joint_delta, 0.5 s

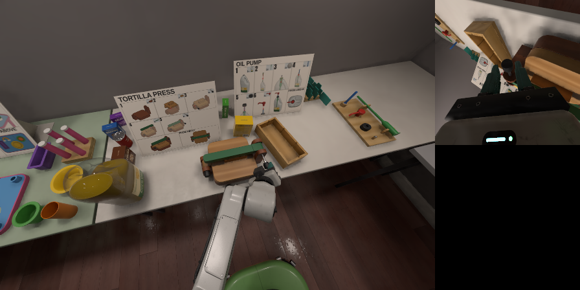R joints -105 51 132 121 -48 -33 -38, 654 -64 126, 57 -53 -63, 2 78 -63, 34. Torso joints 518. Base. Camera 506 179 681, 47 -12 -87, -25 -97 0

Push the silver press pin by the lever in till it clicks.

R646534401584624280603560 B500500500
